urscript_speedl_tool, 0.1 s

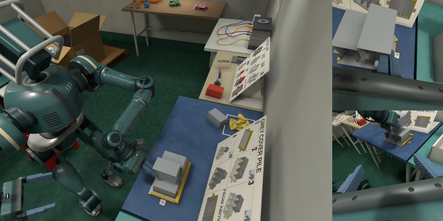R -411 625 278, 83 35 43, 47 -1 -88, 110. L -74 699 373, 69 67 -27, -36 0 -93, 2. Base. Camera 826, -3 70 72, 100 4 0

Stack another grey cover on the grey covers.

speedl(in_tool([0.000, 0.000, 0.000, 0.00, 0.00, 0.00]), a=5) # right
rq_move(0) # right
speedl(in_tool([-0.056, -0.009, 0.071, 0.01, 0.04, 0.00]), a=5) # left
rq_move(254) # left
set_base([0.000, 0.000, 0.00])
